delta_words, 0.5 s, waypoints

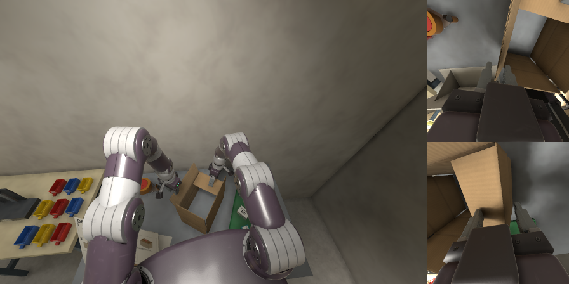R 2 877 497, -19 96 -19, 40 25 88, 71. L -204 764 374, 1 100 1, 91 0 -42, 28. Base. Camera 1062, 0 73 68, 100 0 0

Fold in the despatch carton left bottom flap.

R right 1 down 1 tipaway 0 close 1 L right 40 up 22 near 56 tipaway 3 tipright 5 close 18 B500500500
